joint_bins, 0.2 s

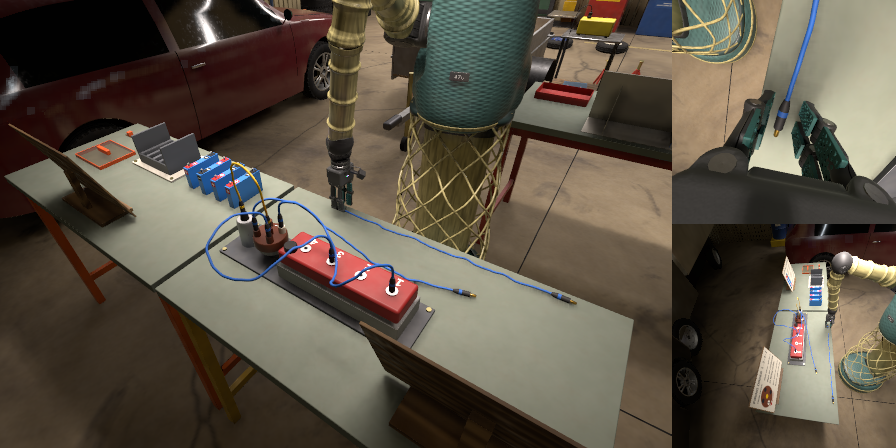R joints 118 -2 -11 130 -45 15 144, 487 -297 40, 0 0 -100, 97 -22 0, 35. Torso joints 828. Camera 1478 140 815, -71 -33 -63, -40 92 -4

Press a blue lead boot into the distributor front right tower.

128 128 128 128 128 128 128 79 128
